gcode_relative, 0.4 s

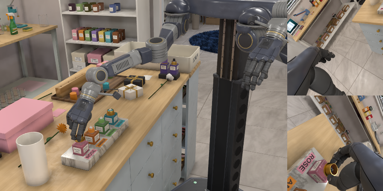R 766 -62 114, 17 -22 -96, 82 57 2, 23, tips 15 27 124, 24 66 125, 6 64 125, -10 43 55, -22 42 51. L 356 401 349, 0 0 -100, -100 0 0, 96, tips 15 12 123, 21 -106 124, 4 -106 125, -13 -107 122, -28 -104 102. Base. Camera 1259 903 737, -59 -70 -40, -75 66 -3

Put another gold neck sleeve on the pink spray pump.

T1 G91 G1 X0.4 Y-0.1 Z-12.0 A0.0 B0.0 C0.0 S8.0
